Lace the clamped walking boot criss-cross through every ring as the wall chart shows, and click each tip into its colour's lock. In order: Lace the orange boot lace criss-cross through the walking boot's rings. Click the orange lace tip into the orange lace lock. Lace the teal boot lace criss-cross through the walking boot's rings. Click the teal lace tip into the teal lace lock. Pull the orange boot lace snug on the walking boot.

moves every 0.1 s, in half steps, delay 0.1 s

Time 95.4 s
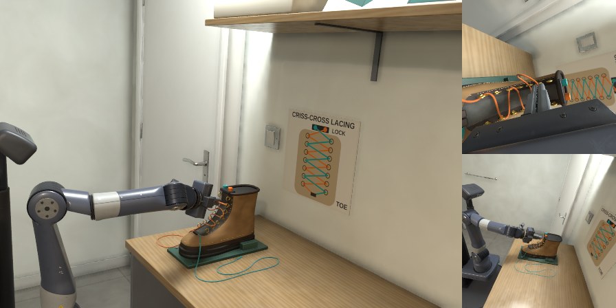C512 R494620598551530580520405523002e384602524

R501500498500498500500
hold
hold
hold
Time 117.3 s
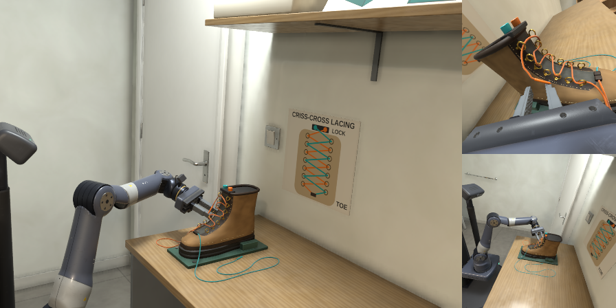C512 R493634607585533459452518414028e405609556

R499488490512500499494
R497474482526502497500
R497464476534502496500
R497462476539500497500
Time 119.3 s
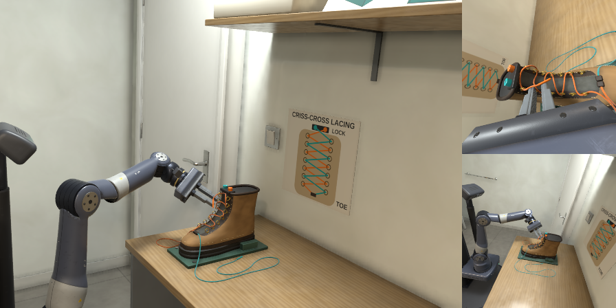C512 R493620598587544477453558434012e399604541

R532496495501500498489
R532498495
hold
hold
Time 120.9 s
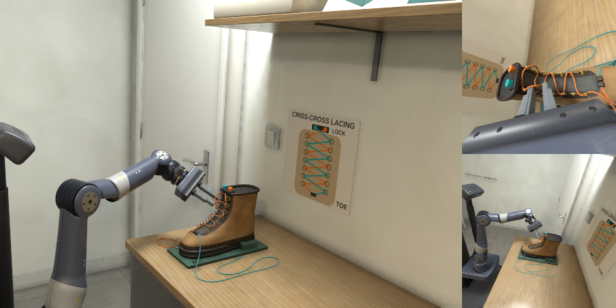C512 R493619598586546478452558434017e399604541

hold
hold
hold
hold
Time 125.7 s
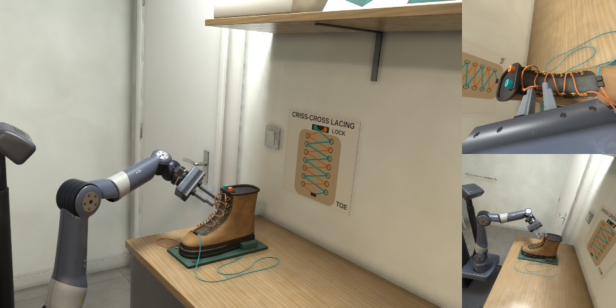C512 R494619599586546478452558434011e399604541

R532492495
R534492496498500494490
hold
hold
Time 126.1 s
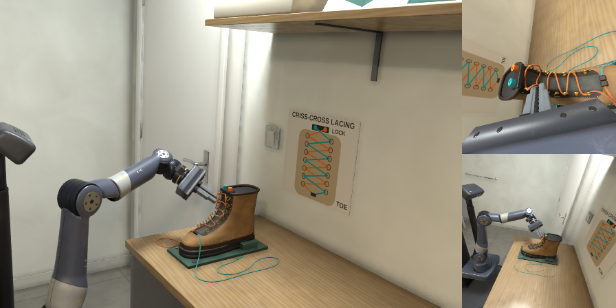C512 R494618599586546478452558434004e400604542

hold
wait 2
R515496496
R505494496
R498492494
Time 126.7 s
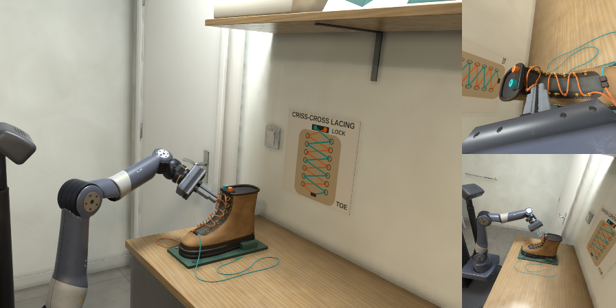C512 R494618599586545478453558434003e399604542

R493490491
R488490489
R484490488
R481490491
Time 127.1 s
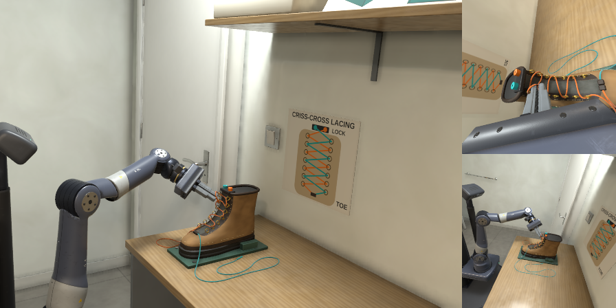C512 R492616597587544478454559434003e398603539

R482490495
R489494497
hold
hold
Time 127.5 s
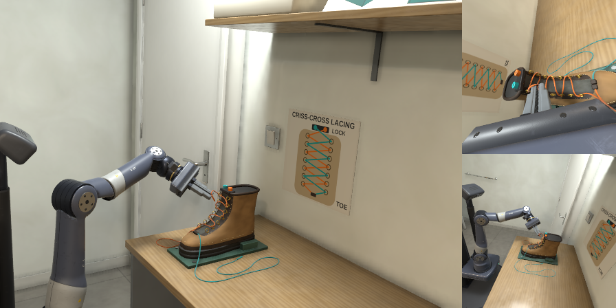C512 R489615597587544478454559434003e397603538

hold
hold
R496502507510494505500
R491506519520488511500
R487510533532482516500
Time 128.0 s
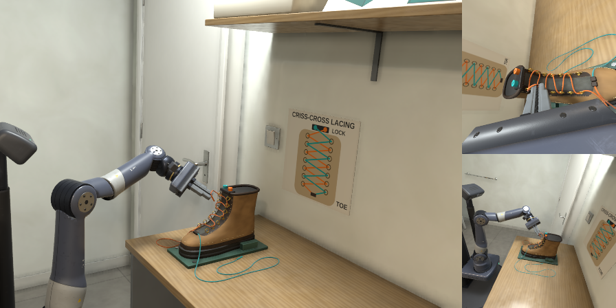C512 R489616599586548485454561436003e396603537

R481514543538476518500
R479514543538476518500
R482516540537478519500
R484516540532480516500
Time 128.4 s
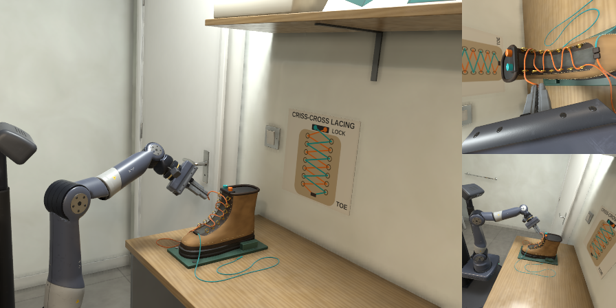C512 R485619607580559511455571446003e394603533

R485516535529484513500
R487516533522486510500
R485516529517490508500
R485516527512494507500
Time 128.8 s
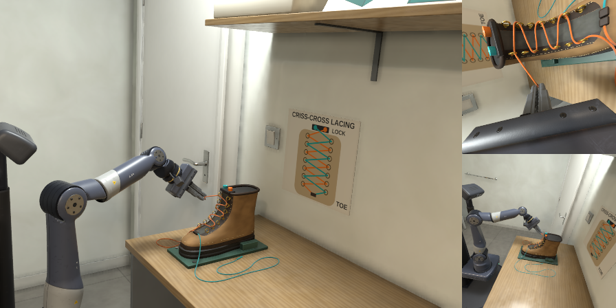C512 R482623616572561533454577455003e392602529

R484516525508494506500
R484516525
R481516526503498503500
R479518529
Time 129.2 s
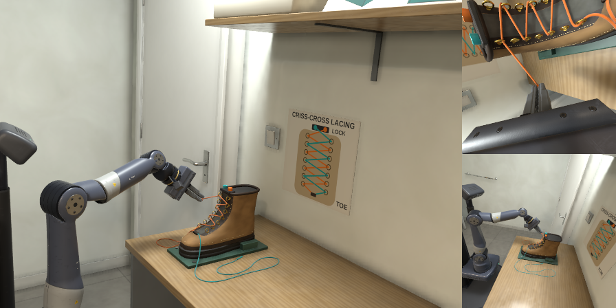C512 R480625620570561536454578458003e392602530

R479518529502498506500
R478520531
R478520531
R479520529499498504500
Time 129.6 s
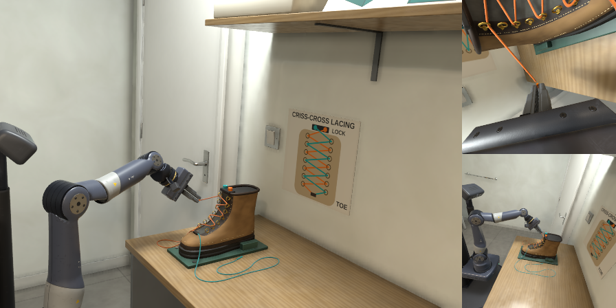C512 R477628625569562537452578459004e393602532

R481518526495500506500
R488518516486504502500
R495518506477506498500
R505518494465510495500
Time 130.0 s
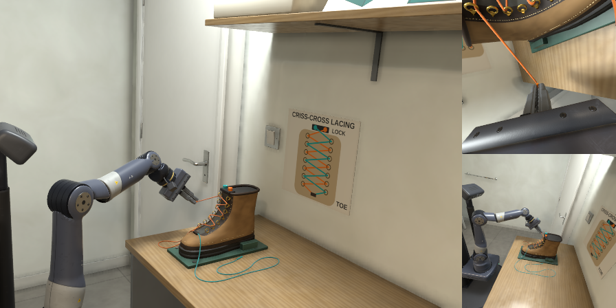C512 R475631628571565528451573453003e395603537

R512516484454514492500
R521512471445520489500
R525508466440522488500
R529508463440522486500
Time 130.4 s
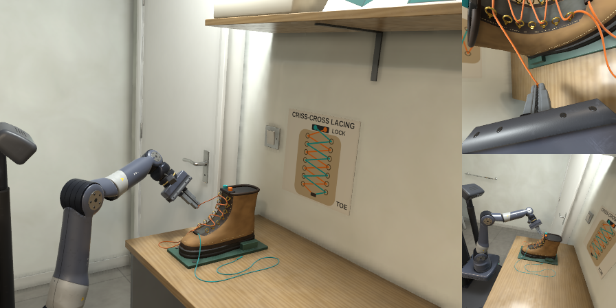C512 R479634623576564492447554435003e400606551

R529506463440522486500
R527504463440522486500
R527504463438522487500
R525502466442520487500
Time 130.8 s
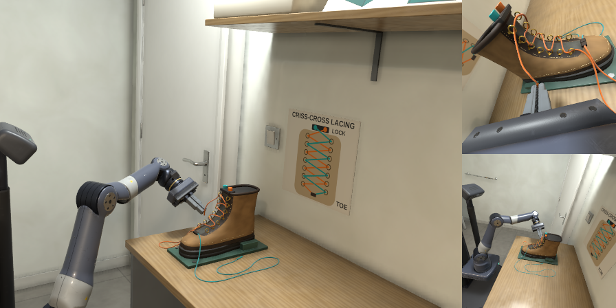C512 R485636615577544454439527425003e406613565

R526500468449520488500
R525498470457516489500
R521498473467512493500
R520498476480508495500
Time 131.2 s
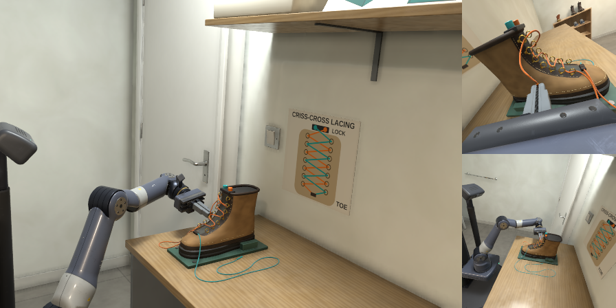C512 R489636610572522435432508427003e410617572

R519498478491504496500
R514496483496500499500
R509496487
R504498493
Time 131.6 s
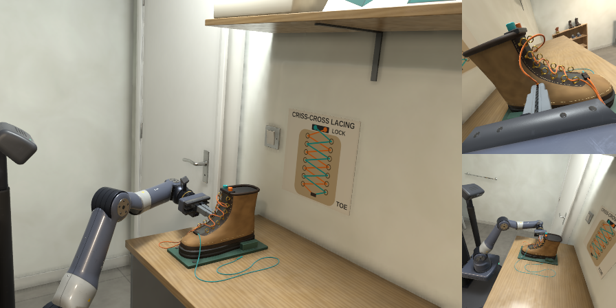C512 R493635606571516432430503428003e413618572

hold
hold
R501498496502500499517
hold
hold
